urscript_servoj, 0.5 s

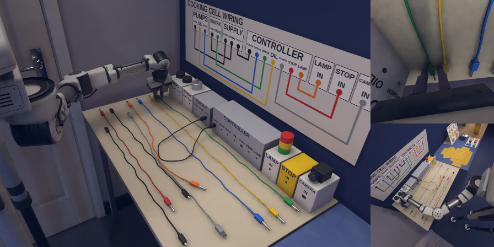R joints -66 79 83 68 -57 -89 -92, 790 418 18, 7 34 -94, -100 -2 -8, 24. Torso joints 580. Base. Camera 237 -749 715, 43 71 -56, 86 -52 0
servoj([-1.1594, 1.3868, 1.4442, 1.1874, -1.0009, -1.5473, -1.6087])
rq_move(200)
set_torso([0.580])
set_base([0.000, 0.000, 0.0000])

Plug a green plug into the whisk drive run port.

servoj([-1.1676, 1.3910, 1.4399, 1.2051, -1.0041, -1.5559, -1.6051])
rq_move(255)
